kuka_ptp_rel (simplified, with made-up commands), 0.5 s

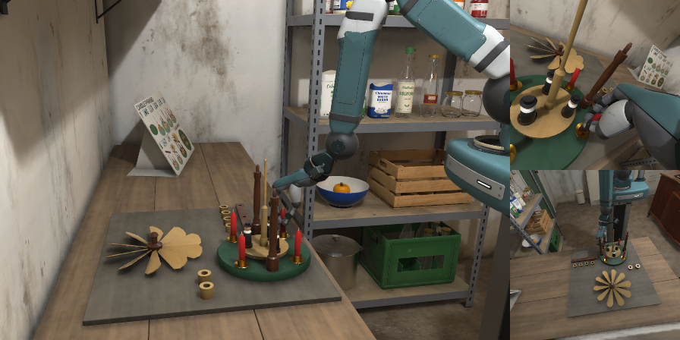R joints 26 44 132 -35 16, 476 -180 82, 12 13 -98, 77 -63 2, 2, tips 19 38 124, 24 51 124, 6 58 125. Torso joints 712. Camera 608 849 521, -6 -96 -29, -100 5 2

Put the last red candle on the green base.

PTP_REL {A1 0.00, A2 0.07, A3 -0.02, A4 -0.06, A5 0.00}
GRIP(23.8)
SET_thumb({thumb_x -2.3, thumb_y -13.1, thumb_z 2.2})
SET_index({index_x 0.6, index_y 16.0, index_z 1.6})
SET_middle({middle_x -0.1, middle_y 9.1, middle_z 0.8})
